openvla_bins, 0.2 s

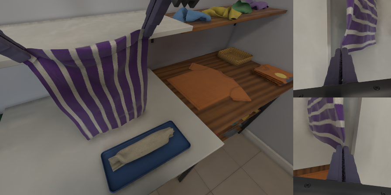R 3 -182 332, -34 29 90, -35 -92 16, 3. L -245 -85 237, -7 17 98, 52 85 -11, 3. Base. Head -10 45. Camera 1315, 0 -71 -71

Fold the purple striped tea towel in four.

128 118 118 128 128 128 0 128 118 118 128 128 128 0 128 128 128 128 128
